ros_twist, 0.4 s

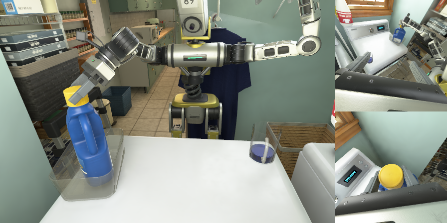R 696 -310 1260, 54 -62 -57, -75 -66 0, 57. L 271 285 1463, 62 -63 -47, -71 -70 0, 110. Camera 1144 30 1453, -87 -16 -46, -15 99 -5

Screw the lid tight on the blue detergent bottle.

right_twist: {linear: {x: -0.002, y: 0.000, z: 0.000}, angular: {x: 0.02, y: 0.00, z: -0.30}}
right_gripper: {position: 0.047}
left_twist: {linear: {x: 0.000, y: 0.000, z: 0.000}, angular: {x: 0.00, y: 0.00, z: 0.00}}
left_gripper: {position: 0.110}
